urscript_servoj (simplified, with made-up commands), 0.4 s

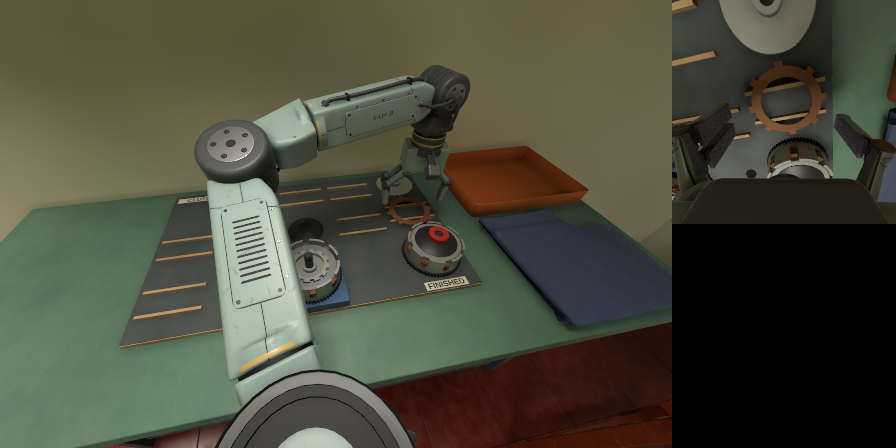R joints -16 108 84 92 -108 -95 -67, 670 -283 913, 0 0 -100, -20 -98 0, 120. Torso joints 581. Base. Camera 235 -15 1313, 69 -13 -71, -18 -98 0
servoj([-0.2771, 1.8835, 1.4600, 1.6084, -1.8915, -1.6647, -1.1608])
rq_move(1)
set_torso([0.581])
set_base([0.000, 0.000, 0.0000])

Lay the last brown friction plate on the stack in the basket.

servoj([-0.2684, 1.8795, 1.5138, 1.6172, -1.8787, -1.6101, -1.3601])
